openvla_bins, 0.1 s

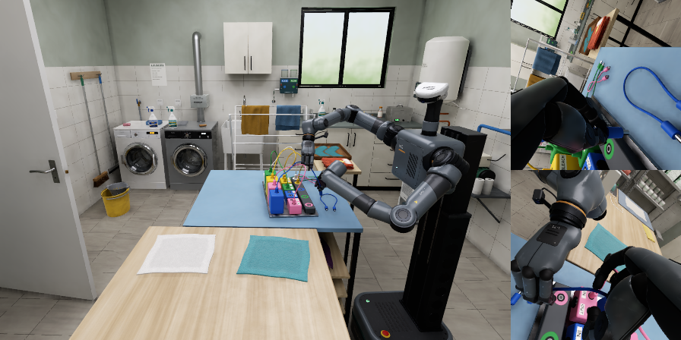R 279 -14 1540, 0 94 34, -24 33 -91, 13, tips 17 26 108, 26 67 109, 6 44 74, -13 40 66. L 343 94 1550, -38 72 59, -31 50 -81, 0, tips 16 -39 125, 24 -54 125, 6 -49 125, -13 -47 121. Base. Camera 736, 0 -94 -34

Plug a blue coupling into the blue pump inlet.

128 128 127 123 128 128 42 128 125 127 128 130 128 128 128 128 128 128 128 128 128 128 128 128 128 0 128 128 128 128 128 128 128 128 128 128 128 128 128 128 128
